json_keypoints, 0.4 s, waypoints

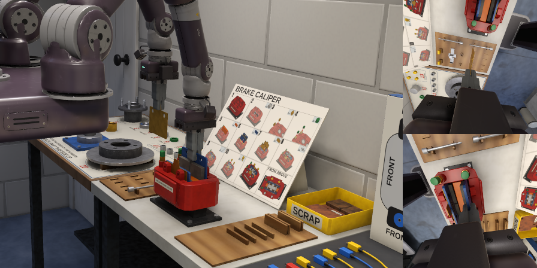R 438 -12 142, 0 0 -100, 100 0 0, 5. L 433 173 237, 0 0 -100, -100 0 0, 1. Base. Camera -314 -1185 557, 53 81 -25, 84 -54 4
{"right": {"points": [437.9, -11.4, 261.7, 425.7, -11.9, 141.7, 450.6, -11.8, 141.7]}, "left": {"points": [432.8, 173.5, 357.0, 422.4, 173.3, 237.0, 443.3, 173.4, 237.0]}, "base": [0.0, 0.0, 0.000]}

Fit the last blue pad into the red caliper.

{"right": {"points": [437.9, -12.1, 233.4, 428.1, -12.6, 113.3, 448.1, -12.5, 113.4]}, "left": {"points": [433.0, 173.5, 357.1, 423.0, 173.3, 237.2, 443.0, 173.4, 237.1]}, "base": [-0.2, 0.0, 0.000]}
